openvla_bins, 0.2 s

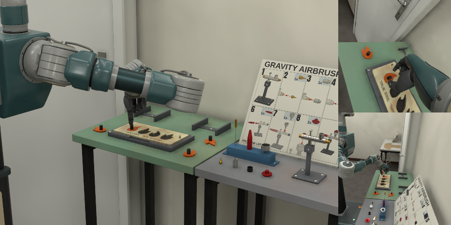R -132 23 1954, 0 94 35, -3 -35 94, 18, tips 15 24 124, 15 70 126, 6 43 73, -10 40 65, -21 39 60. Base. Camera 683, 0 -95 -31

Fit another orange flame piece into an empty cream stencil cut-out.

109 114 131 128 102 120 49 128 128 128 128 128 128 128 128 128 128 128 129 128 128 128 128 128 128
